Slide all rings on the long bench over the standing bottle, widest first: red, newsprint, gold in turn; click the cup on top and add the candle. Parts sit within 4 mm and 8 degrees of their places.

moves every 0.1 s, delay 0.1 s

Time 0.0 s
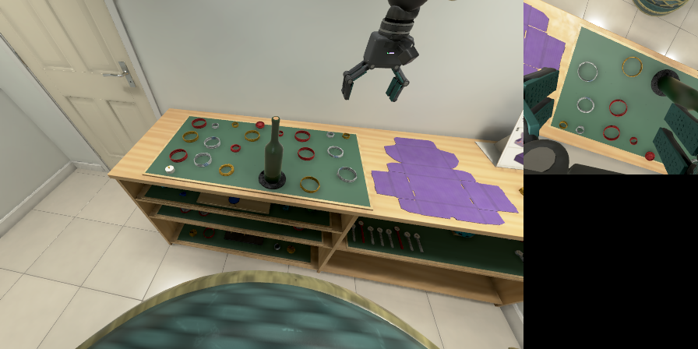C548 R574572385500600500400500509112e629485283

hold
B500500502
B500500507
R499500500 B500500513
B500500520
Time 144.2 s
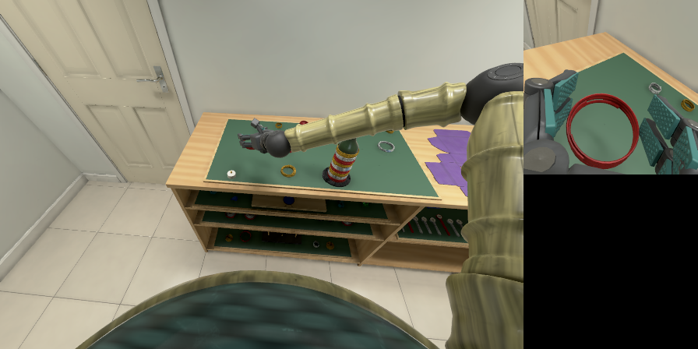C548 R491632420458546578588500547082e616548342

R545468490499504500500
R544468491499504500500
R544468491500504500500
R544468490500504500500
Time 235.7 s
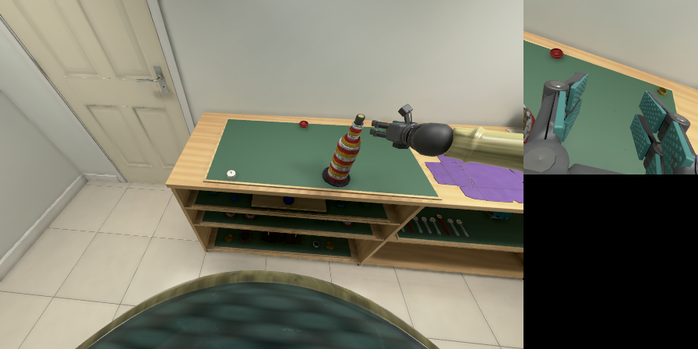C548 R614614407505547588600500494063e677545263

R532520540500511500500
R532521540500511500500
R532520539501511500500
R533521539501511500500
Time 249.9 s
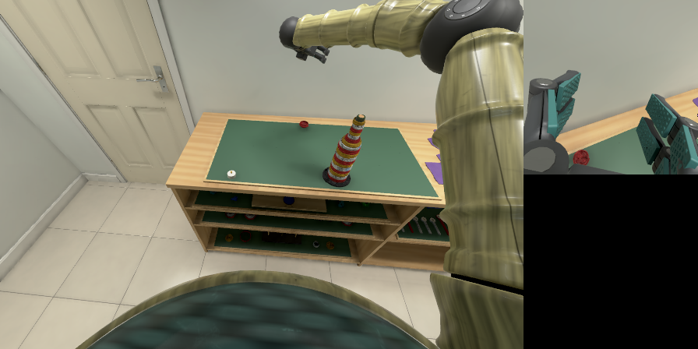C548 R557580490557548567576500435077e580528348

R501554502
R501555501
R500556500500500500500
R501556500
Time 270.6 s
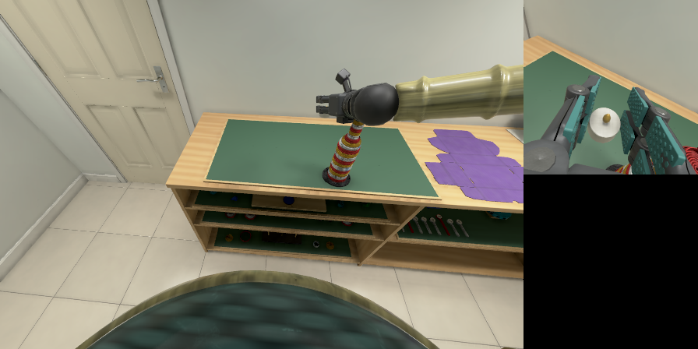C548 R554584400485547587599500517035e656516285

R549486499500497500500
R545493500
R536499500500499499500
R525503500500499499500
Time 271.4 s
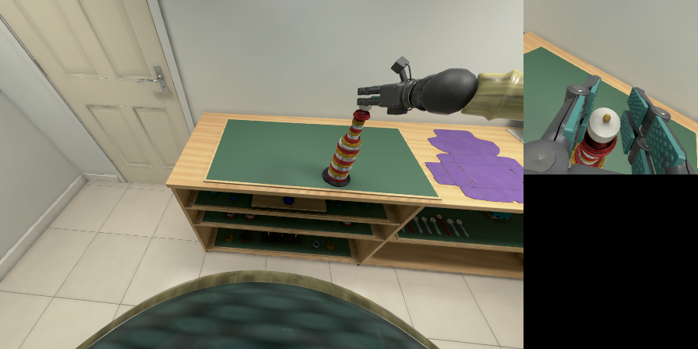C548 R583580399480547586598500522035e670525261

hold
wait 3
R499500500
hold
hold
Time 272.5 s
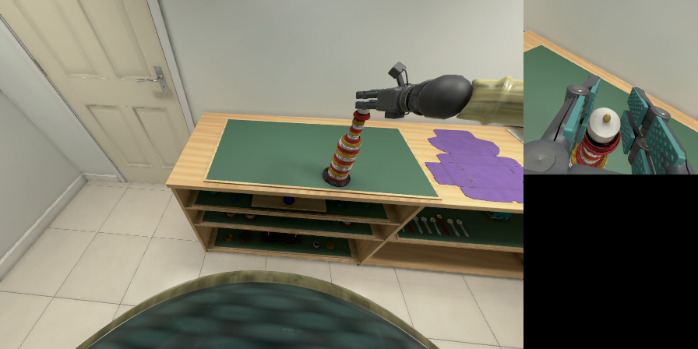C548 R582583399480547586598500522035e670526262

R499507500
hold
hold
hold
hold
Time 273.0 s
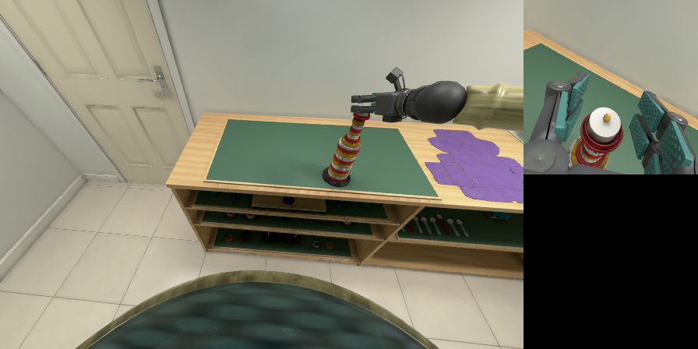C548 R582585399480547586597500522060e671528263

R501499492
R504498482
R507497468
R512496460500500500540
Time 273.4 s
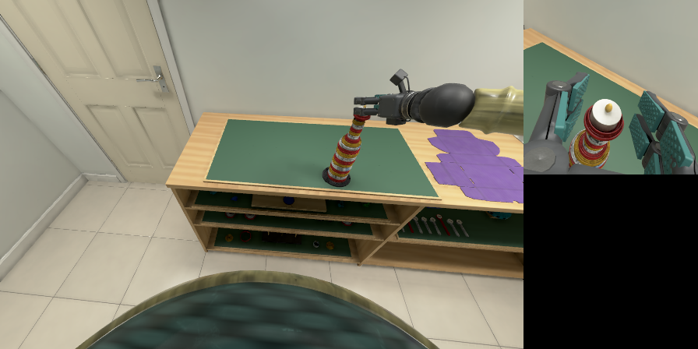C548 R584585394480547586597500522060e673530259

R518494464500497500540e521543454
R523492472499494500540e521554455
R527491480499491500532e516557460
R529489486500489499500e512563468
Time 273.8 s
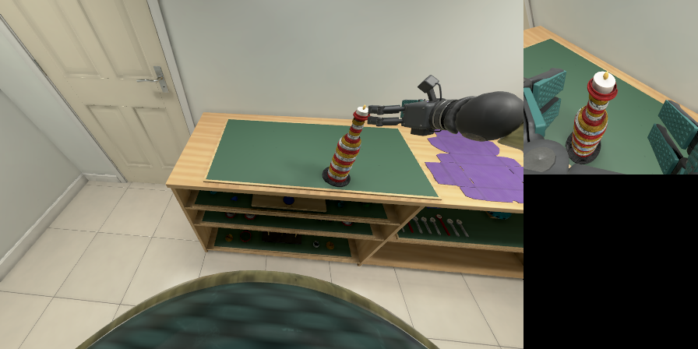C548 R592582380475547585596500528106e681547240

R526489490500490500500e508563479
R520492494500492500500e505548487
R513495496500495500500
R506497498
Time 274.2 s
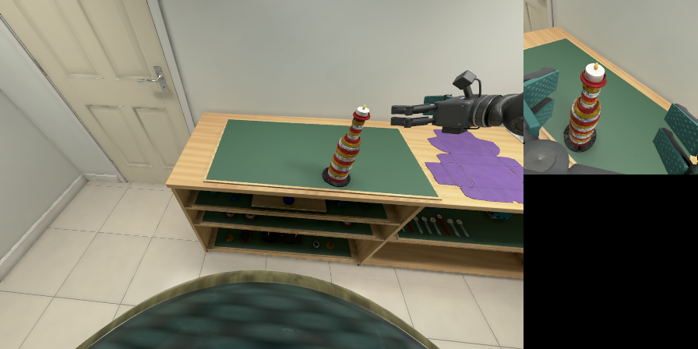C548 R601578376464547581591500541112e684572230

hold
hold
hold
hold
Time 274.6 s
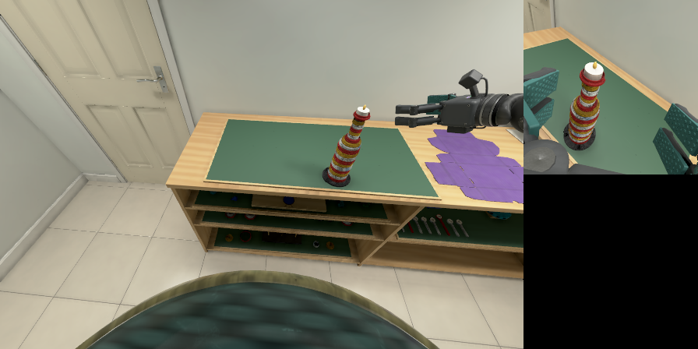C548 R603578376463547580591500542112e685575229

hold
hold
hold
hold
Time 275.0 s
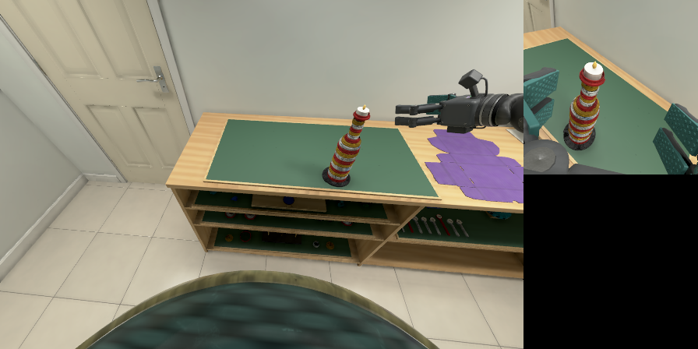C548 R603578376463547580591500542112e685575229

hold
hold
hold
hold
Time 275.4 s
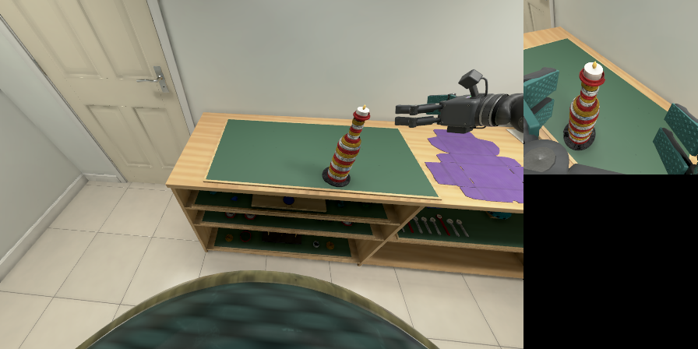C548 R603578376463547580591500542112e685575229

done
